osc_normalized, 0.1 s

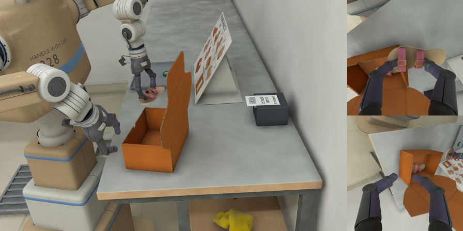R 341 -199 174, 9 57 -82, -6 82 57, 34, tips 0 -25 146, 0 25 146. L 315 149 137, 9 -1 -100, 20 98 1, 44, tips 0 44 146, 0 -17 146. Base. Camera 761 -977 726, -26 83 -49, 96 25 -8

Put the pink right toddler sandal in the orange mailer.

[0.000, 0.000, 0.000, 0.000, 0.000, 0.000, 0.46, 0.000, 0.000, 0.000, 0.000, 0.000, 0.000, 0.035, -0.145, -0.002, 0.001, 0.002, 0.054, 0.53, 0.000, 0.000, 0.000, 0.000, 0.000, 0.000, 0.000, 0.000, 0.000]
